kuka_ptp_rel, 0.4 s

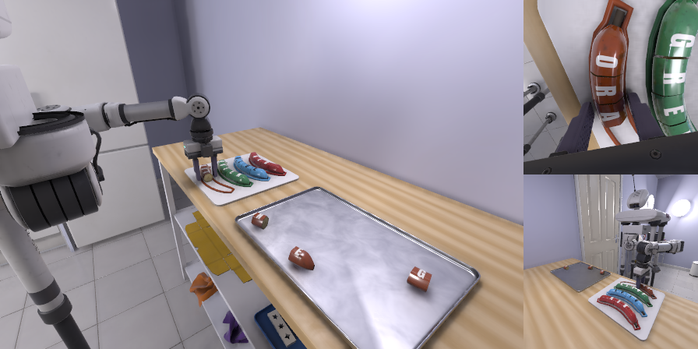R joints -98 94 84 119 84 94 72, 571 263 28, -1 0 -100, 100 -6 -1, 44. Torso joints 569. Base. Camera 326 -458 379, 49 76 -43, 84 -55 -2

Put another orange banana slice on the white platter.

PTP_REL {A1 0.82, A2 2.85, A3 -4.22, A4 -0.06, A5 -4.58, A6 2.24, A7 -2.68}
